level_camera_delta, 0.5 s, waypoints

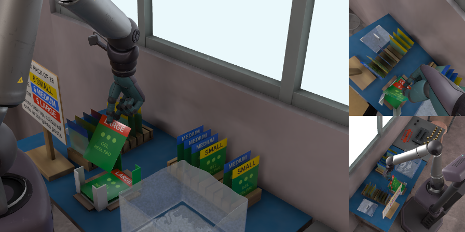R -157 528 956, -40 83 -38, 49 55 68, 0, tips 15 39 124, 16 53 125, 6 44 65, -11 42 57, -22 41 52. Base. Camera 707, 0 48 88, 100 -1 0

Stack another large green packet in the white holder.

R499516499499504499500t501506498i501494498m500500500r500500500l500500500 B500500500
